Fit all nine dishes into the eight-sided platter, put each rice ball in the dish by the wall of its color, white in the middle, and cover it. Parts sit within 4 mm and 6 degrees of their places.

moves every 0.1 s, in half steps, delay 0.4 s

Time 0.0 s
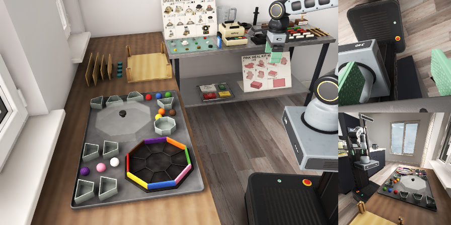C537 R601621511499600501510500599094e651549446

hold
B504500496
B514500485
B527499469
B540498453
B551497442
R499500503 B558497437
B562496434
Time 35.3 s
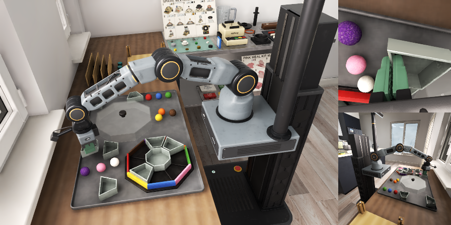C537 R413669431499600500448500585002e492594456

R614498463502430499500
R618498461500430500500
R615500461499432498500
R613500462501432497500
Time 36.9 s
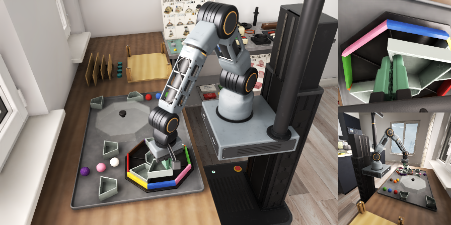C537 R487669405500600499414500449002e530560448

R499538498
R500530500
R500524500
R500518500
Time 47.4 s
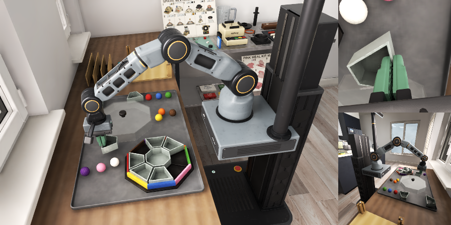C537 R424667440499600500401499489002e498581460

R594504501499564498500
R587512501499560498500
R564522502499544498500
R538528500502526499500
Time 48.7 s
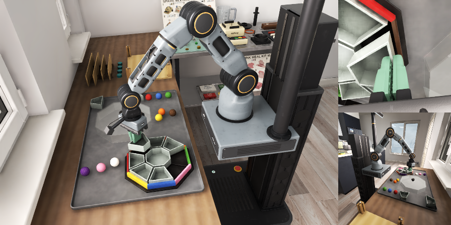C537 R456668440499600500421499561002e516563462

R500518500
R500510500
hold
hold
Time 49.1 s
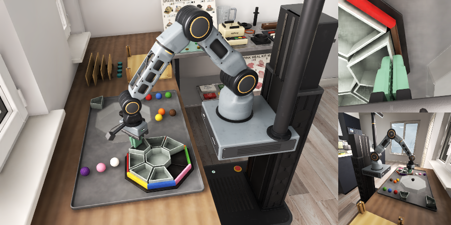C537 R456676440499600500421500561002e513566460

R500500500500498500512
hold
R500500500500500500500
hold
hold
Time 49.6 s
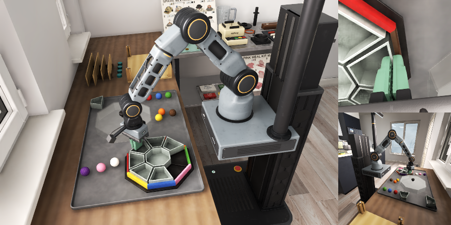C537 R456678440499600500420500561002e512567460

hold
R500486500
R500462500
R501440502
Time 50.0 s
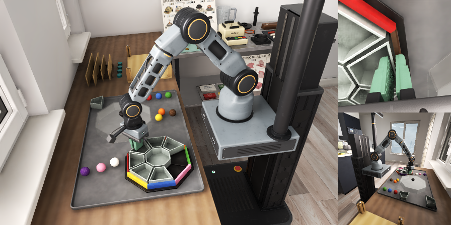C537 R456678440499600500420499560014e512567460

R498432505500502500500
R483440523498510501500
R460456549496522502500
R441476573496532502500
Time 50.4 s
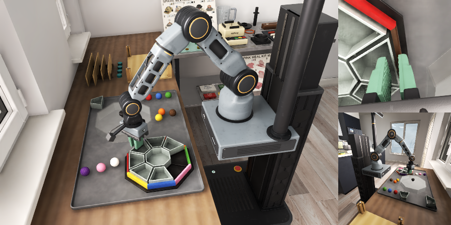C537 R456673440499600500420499560014e516564462

R431490587497538504500
R430498593497540504500
R428502594496542505500
R426502595497544506500
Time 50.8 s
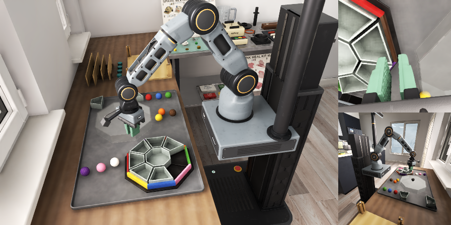C537 R450661447498600498428500569014e517562467

R427500592499542507500
R427500592499540507500
R426502595498542505500
R426502595498542505500
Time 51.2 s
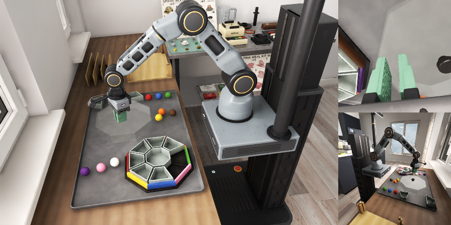C537 R435661467494600496452501588014e509567475

R424500595499542507500
R426500595502540508500
R426500595502542508500
R430506590501540506500
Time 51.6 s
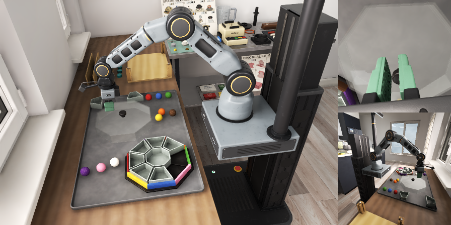C537 R420661488489599497481501598014e500576484

R436516580501534506500
R453530557503524505500
R473544530502514504500
R490550510501506502500
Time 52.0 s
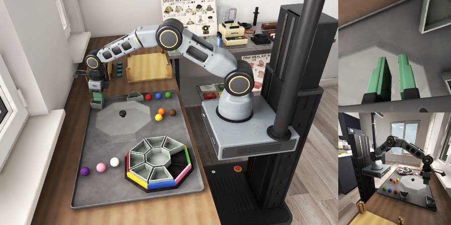C537 R404660509484599502512500599014e491591492

R496548502
R500534500
R499516498
hold
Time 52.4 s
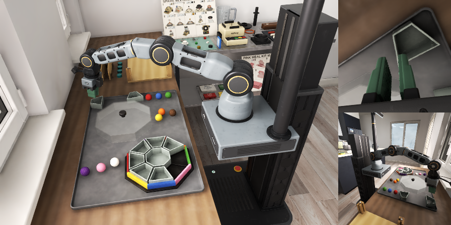C537 R397668519483598505527500596014e486605496

hold
hold
R500514500
R500526500
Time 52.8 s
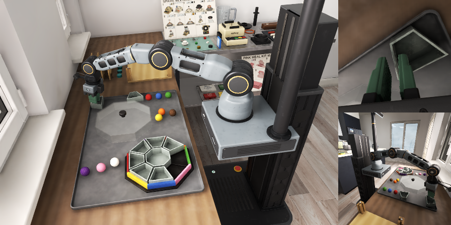C537 R396673519482598505527500596014e486607496

R500532500
R500526500500500500486
R500516500
hold
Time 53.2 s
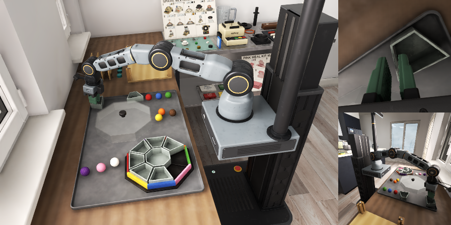C537 R396676519482598505527500596014e485609496

hold
hold
R500500500
R500496500
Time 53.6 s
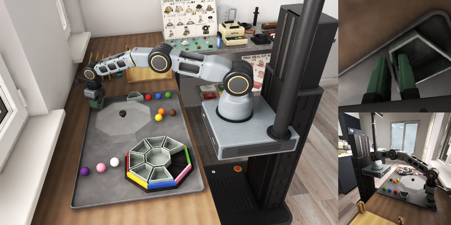C537 R396680519482598505527500596014e485611496

R500474500
R500448500
R500430500
R502426499
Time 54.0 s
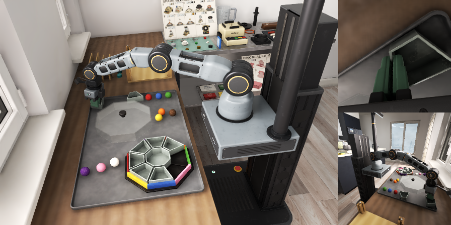C537 R396680519482598505527500596002e485610496

R506426494
R515432485
R536450465
R556472445
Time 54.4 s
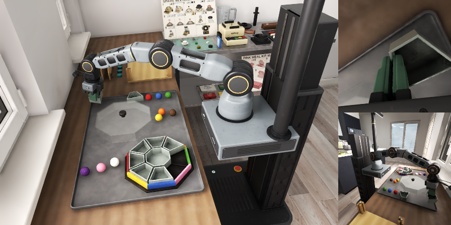C537 R396667519482598505527500596002e486604496

R575486428
R583496421
R589500416
R590500415
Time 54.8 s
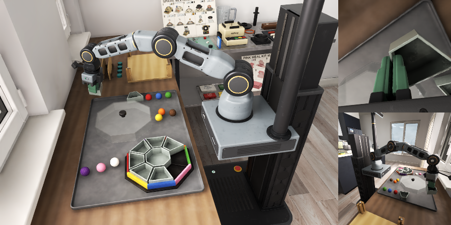C537 R403656512482598505527500596002e493587492

R589500416499498498500
R589502416
R589502416
R589500416
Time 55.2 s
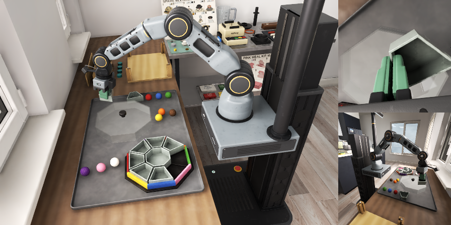C537 R421655494482598505527500596002e506569483

R587500417
R588502414
R588502414
R588500414
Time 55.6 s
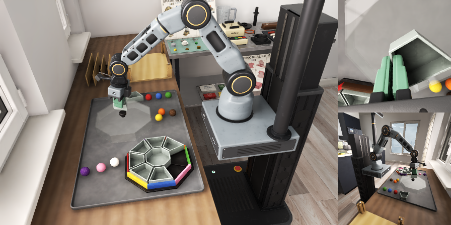C537 R440655476482598505527500596002e520559476

R588500414
R587500417
R586502415
R588500414499498498500
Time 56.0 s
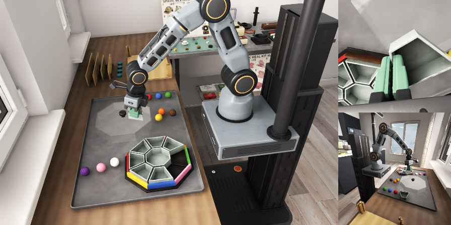C537 R458655457482598505527500596002e532553471

R588500414
R586500415
R580510421
R570520428
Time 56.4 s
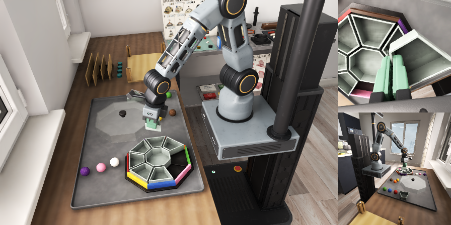C537 R477655439482598504526501597002e542551468

R547534452
R523546476
R507550492
R501546497
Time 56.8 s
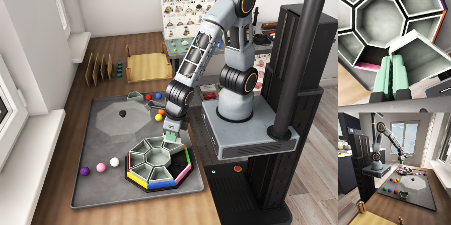C537 R494657422482598504526501597002e546551465

R499530498
R500514500
hold
hold
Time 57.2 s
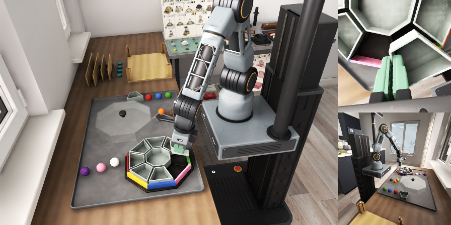C537 R497667419483598504526501597002e542553458

R500516500
R500532500
R500536500500498500500
R501530502
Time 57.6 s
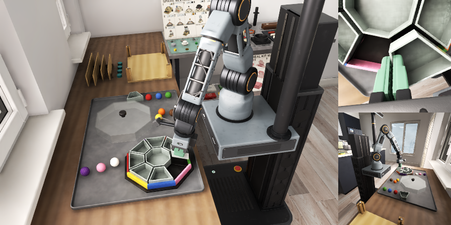C537 R497669418483598504526501597002e541554457

R501524502
R500520500
hold
R500502500
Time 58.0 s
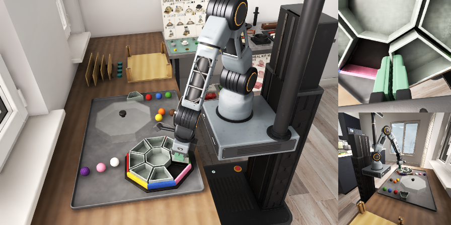C537 R497676418482598503525501597002e537556452

hold
hold
R500500500500500500512
hold
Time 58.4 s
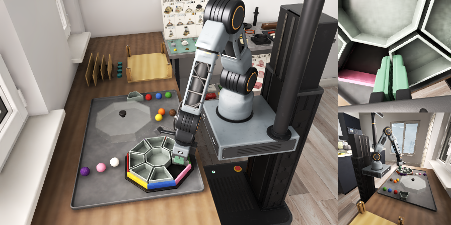C537 R497679418483598504525501597002e536557450

hold
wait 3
R500486500
R500460500
R494444515
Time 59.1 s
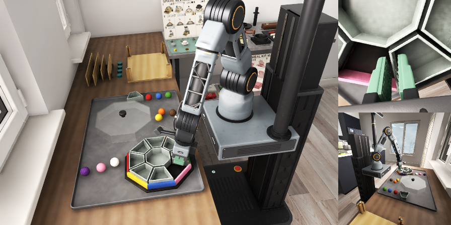C537 R497679418482598504525501597014e536557450

R482446539499496498500
R468462567500490496500
R455480590500486496500
R450494605500486496500
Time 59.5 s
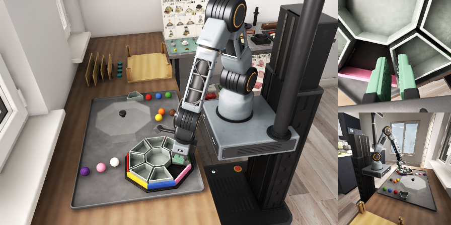C537 R497673419482598503525501597014e540554456

R447500608500486496500
R448502610502484495500
R448502610502484495500
R446500611500484496500
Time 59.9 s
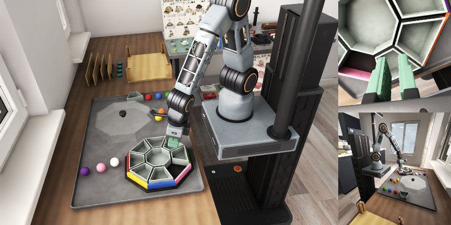C537 R490666435485599502517501598014e541551466

R445500609501484497500
R445500609503484496500
R444502612502484495500
R444502612502486495500
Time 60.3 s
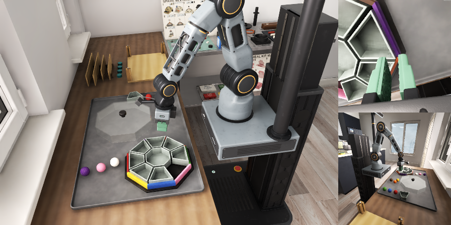C537 R479666458489599500506501600014e537552473

R444502612503486496500
R445500609503484496500
R444500610503484496500
R444502612503484496500
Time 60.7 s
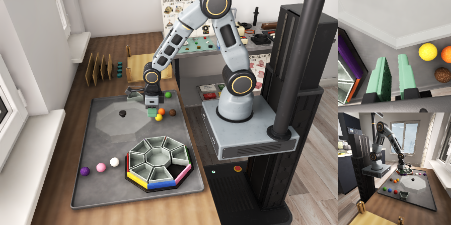C537 R467666482492600498494501600014e528555481

R444504612503484494500
R448508605503486494500
R453518594503488496500
R465530566502490499500
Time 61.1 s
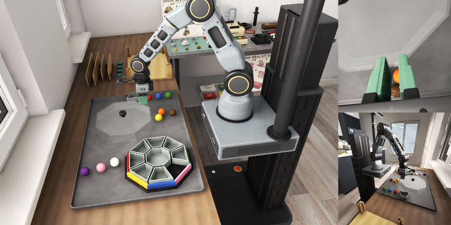C537 R456666506495600499483501599014e519561490

R481542536
R492536511
R498518501
R500504500
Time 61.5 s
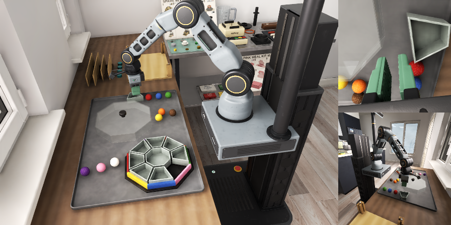C537 R446668527499600499473500596014e509570500

hold
hold
R500512500
R500522500
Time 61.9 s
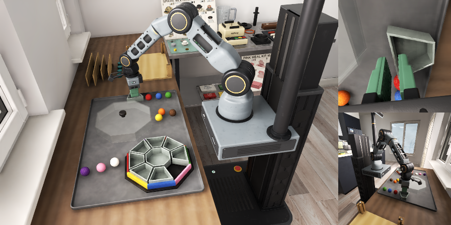C537 R445674530499600500472500596014e507573502

R500528500
R500522500500500500486
R500514500
hold
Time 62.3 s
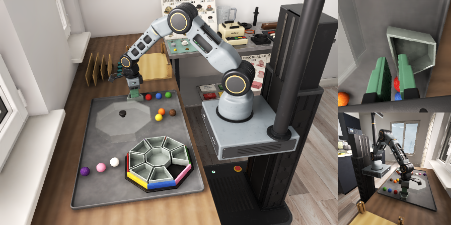C537 R445677530499600500472500596014e506574502

hold
hold
hold
R500494500
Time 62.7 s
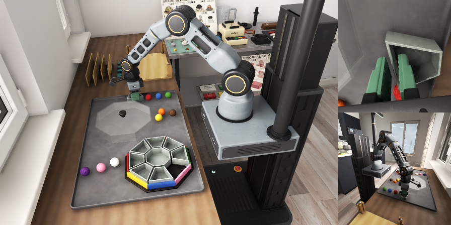C537 R445680530499600500472500596012e505576503

R500472500
R499444498
R501428497
R505426488500498500500
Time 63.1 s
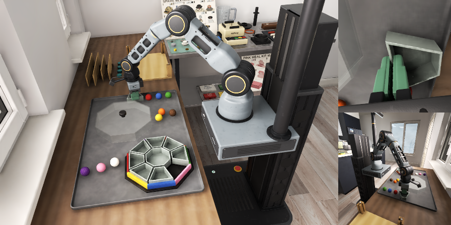C537 R445679530499600500472500596002e505576503

R520442457500494500500
R535462422500488500500
R545482398502484499500
R551494388499484498500
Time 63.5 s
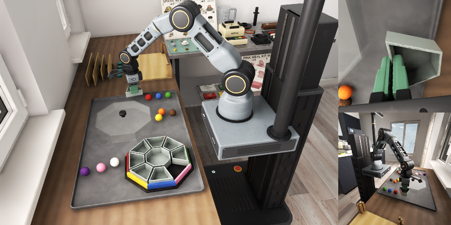C537 R445666529499600500471500596002e511569500

R554500382499484498500
R554500385500482500500
R552500386500482500500
R554500385497482499500
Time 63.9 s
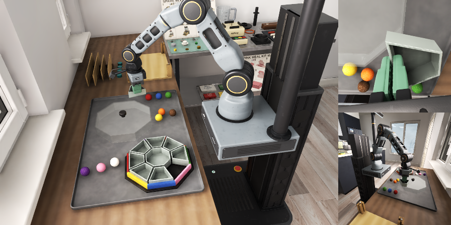C537 R454661509499600500462499592002e520560489

R553502383497482499500
R552502381499484498500
R553500383499484498500
R553500383498482501500
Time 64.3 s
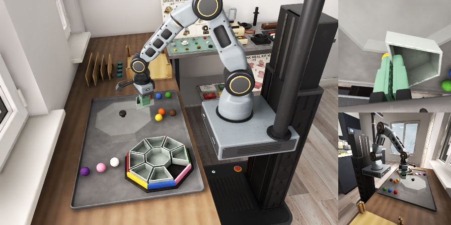C537 R465661484499600500450499587002e529554480

R553500383498482501500
R552500381499482498500
R552500381499482498500
R552500381497482499500
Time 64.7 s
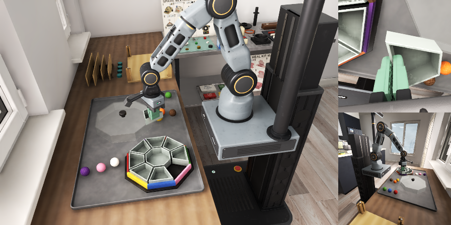C537 R476661459499600500439499580002e536552473

R553500383497484499500
R549500385500484500500
R546508391500484500500
R539520404497486499500
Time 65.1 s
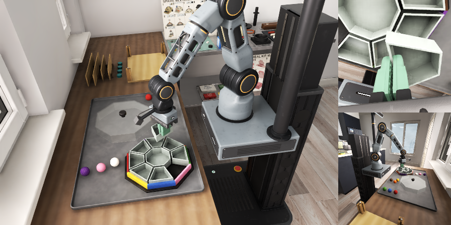C537 R487661433499600500429500571002e540552465

R526534438497490499500
R513540470
R503528489
hold
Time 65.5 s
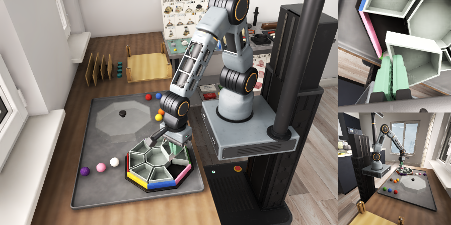C537 R497663410499600500422500562002e539554456

hold
hold
R498518501
R498534501
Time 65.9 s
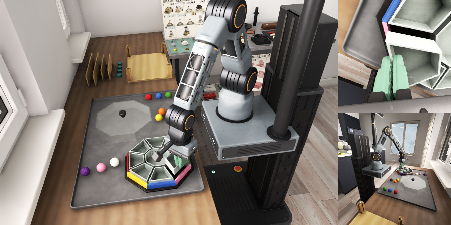C537 R499668406499600499421500561002e537557451

R501538502
R501532502
R500526500500498500500
R500520500
R500510500
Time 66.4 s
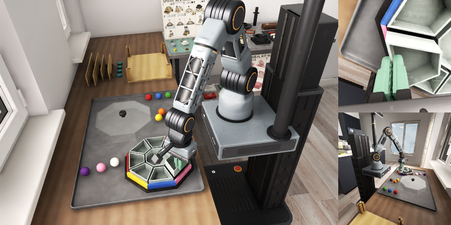C537 R498673406499600499421500561002e534559448

hold
hold
R500502500500500500512
hold
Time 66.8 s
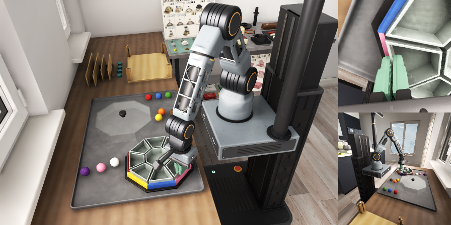C537 R499678406500600499420500560002e532561446

hold
hold
hold
hold
R499484503
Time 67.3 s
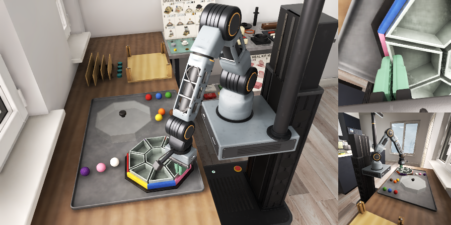C537 R499678406500600499420500560010e532561446

R499458510
R493448533500498500503
R484462572500494500500
R478480603500492500507
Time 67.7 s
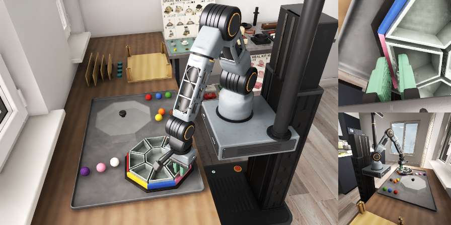C537 R499677407500600499420500560014e533560446

R475492618500490500500
R473498623502490499507
R473500623503490501500
R473502626503490501503
